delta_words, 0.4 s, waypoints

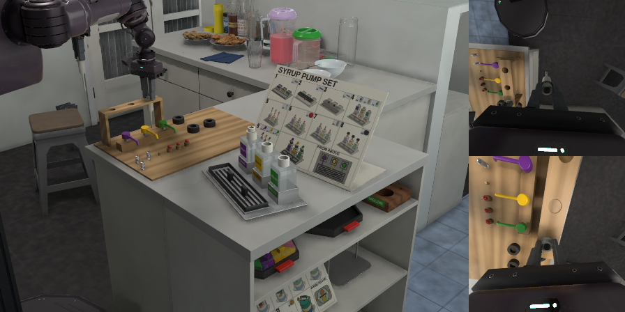R -310 639 1849, 0 100 0, -84 0 55, 20. L -539 498 1861, 0 100 0, -65 0 76, 21. Base. Camera 783, -1 43 90, 100 1 0

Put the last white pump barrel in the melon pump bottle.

R up 34 close 20 L right 0 close 21 B500500500
